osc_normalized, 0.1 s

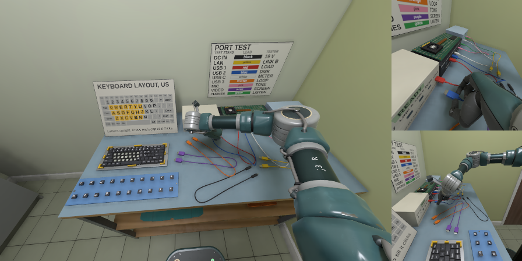R 616 -127 54, 40 1 -91, 0 -100 -1, 4, tips 19 33 106, 18 59 108, 6 45 63, -10 43 55, -22 42 51. Base. Head -4 45. Camera 136 -7 572, 70 -5 -71, -7 -100 0

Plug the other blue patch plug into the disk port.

[0.005, -0.002, -0.003, 0.000, 0.000, 0.000, 1.00, 0.002, 0.013, -0.007, 0.003, -0.010, -0.010, 0.000, 0.000, 0.000, 0.000, 0.000, 0.000, 0.000, 0.000, 0.000, 0.000, 0.000, 0.000, 0.000, 0.000]
